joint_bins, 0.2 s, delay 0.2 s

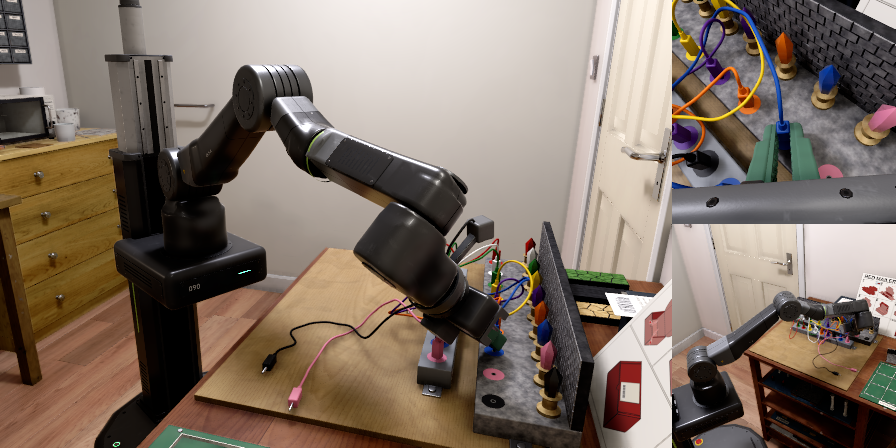R joints 8 71 25 47 82 -92, 821 17 62, 15 71 -69, 98 -21 0, 11. Torso joints 391. Camera 1119 -547 407, -69 66 -30, 69 73 0

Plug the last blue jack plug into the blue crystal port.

128 130 128 128 127 127 0 128
